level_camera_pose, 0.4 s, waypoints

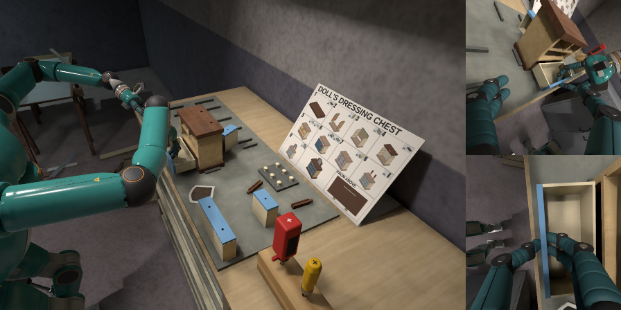R -237 629 839, -5 96 27, 90 -7 42, 2, tips 0 -10 145, 12 9 147, -12 10 146. L -315 564 991, 75 47 -47, -11 -62 -78, 110, tips 0 64 146, 12 -63 147, -12 -62 147. Base. Camera 689, 0 60 80, 100 0 0
R441657460495596527590493542002t500500500i500500500m500500500 L421641498575547453489438422110t500500500i500500500m500500500 B500500500

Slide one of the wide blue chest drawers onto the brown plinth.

R442657460495596527590493542000t500518491i500484492m500485493 L421641498575547453489439422110t500499500
